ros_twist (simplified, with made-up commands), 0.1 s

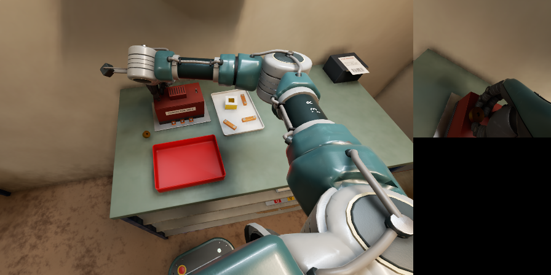R 634 -78 118, -1 1 -100, 92 -39 -1, 17, tips 16 30 124, 24 65 125, 6 59 123, -10 40 61, -21 40 55. Base. Head -24 57. Camera 118 -31 605, 49 -22 -84, -41 -91 0

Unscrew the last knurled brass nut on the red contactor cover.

twist: {linear: {x: 0.008, y: 0.000, z: -0.003}, angular: {x: 0.01, y: 0.01, z: 2.04}}
gripper: {position: 0.001}
thumb: {thumb_x: -0.009, thumb_y: -0.004, thumb_z: 0.006}
index: {index_x: -0.009, index_y: -0.022, index_z: -0.002}
middle: {middle_x: 0.000, middle_y: 0.000, middle_z: 0.000}
ring: {ring_x: 0.000, ring_y: 0.000, ring_z: 0.000}
little: {little_x: 0.001, little_y: 0.006, little_z: -0.013}
cmd_vel: {linear: {x: 0.000, y: 0.000}, angular: {z: 0.00}}
head: {pan: 0.00, tilt: 0.00}
